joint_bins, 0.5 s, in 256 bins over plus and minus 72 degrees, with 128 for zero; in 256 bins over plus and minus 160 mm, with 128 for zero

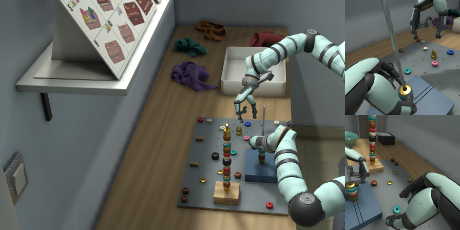R joints 105 78 -76 106 132 -52 35, 557 -118 149, -30 41 -86, 83 55 -3, 26, tips 12 13 105, 13 66 106, 5 36 62. L joints 87 60 -59 126 76 -64 105, 502 -1 100, -16 -55 -82, -96 28 0, 11, tips 14 -21 94, 15 -52 95, 6 -37 55. Torso joints 98. Base. Camera 516 1463 1176, 17 -83 -54, -98 -16 -5

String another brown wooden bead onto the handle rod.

128 128 128 128 128 128 128 83 128 128 128 128 128 128 128 128 128 128 128 128 128 128 128 128 187 126 147 130 128 109 128 128 128 132 128 128 128 128
